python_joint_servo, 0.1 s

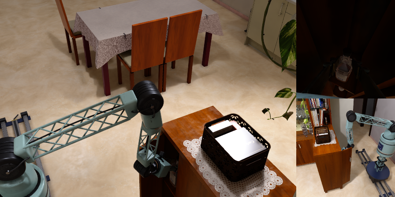R joints 8 71 117 -23 -60 -4, 888 -10 790, 76 23 -61, 30 -96 0, 54. Torso joints 265. Camera 166 -1056 2344, 35 69 -63, 89 -45 0
arm.servo_j([0.147, 1.231, 2.048, -0.407, -1.044, -0.073])
arm.gripper.move(0.054)
torso.move(0.265)

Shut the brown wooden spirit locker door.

arm.servo_j([0.184, 1.240, 2.129, -0.423, -1.127, -0.116])
